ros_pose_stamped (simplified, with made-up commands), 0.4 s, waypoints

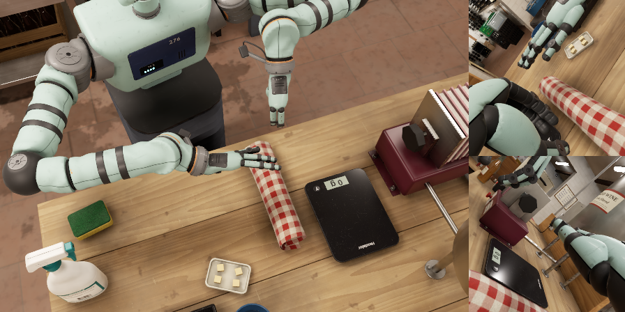R 528 16 146, 26 40 -88, 48 74 47, 25, tips 47 87 62, 22 120 82, 4 129 86. L 448 140 191, 0 0 -100, -91 42 0, 19, tips 13 -24 104, 18 -55 105, 4 -55 105. Base. Camera 938 -212 1073, -44 22 -87, 49 87 -3
right_pose: {position: {x: 0.5278, y: 0.0164, z: 0.1461}, orientation: {x: 0.272, y: 0.931, z: 0.234, w: 0.069}}
right_gripper: {position: 0.0247}
right_thumb: {thumb_x: 0.0471, thumb_y: 0.0873, thumb_z: 0.0623}
right_index: {index_x: 0.0223, index_y: 0.1203, index_z: 0.0817}
right_middle: {middle_x: 0.0038, middle_y: 0.1289, middle_z: 0.0859}
left_pose: {position: {x: 0.4484, y: 0.1398, z: 0.1910}, orientation: {x: 0.537, y: -0.843, z: -0.001, w: 0.002}}
left_gripper: {position: 0.0188}
left_thumb: {thumb_x: 0.0127, thumb_y: -0.0237, thumb_z: 0.1045}
left_index: {index_x: 0.0176, index_y: -0.0551, index_z: 0.1052}
left_middle: {middle_x: 0.0035, middle_y: -0.0551, middle_z: 0.1054}
base: {forward: 0.0000, left: 0.0000, turn_left: 0.000}

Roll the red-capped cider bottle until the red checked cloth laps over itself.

right_pose: {position: {x: 0.5179, y: -0.0024, z: 0.1608}, orientation: {x: 0.272, y: 0.932, z: 0.232, w: 0.065}}
right_gripper: {position: 0.0249}
right_thumb: {thumb_x: 0.0468, thumb_y: 0.0877, thumb_z: 0.0624}
right_index: {index_x: 0.0229, index_y: 0.1204, index_z: 0.0811}
right_middle: {middle_x: 0.0034, middle_y: 0.1279, middle_z: 0.0869}
left_pose: {position: {x: 0.4486, y: 0.1400, z: 0.1907}, orientation: {x: 0.538, y: -0.843, z: 0.003, w: 0.000}}
left_thumb: {thumb_x: 0.0127, thumb_y: -0.0233, thumb_z: 0.1049}
left_middle: {middle_x: 0.0037, middle_y: -0.0556, middle_z: 0.1051}
base: {forward: -0.0001, left: 0.0001, turn_left: 0.000}
